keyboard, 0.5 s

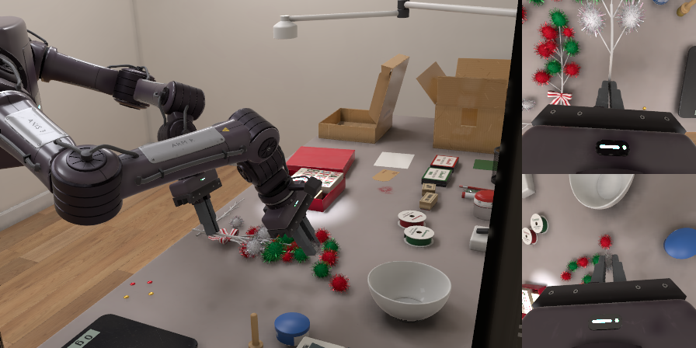R 72 525 970, 44 89 11, -45 32 -83, 11. L -130 531 1076, 29 94 -21, -49 -4 -87, 3. Camera 638, -2 36 93, 100 5 0

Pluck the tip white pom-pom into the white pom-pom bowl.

R> d8 r2 s3 x11 L> x3
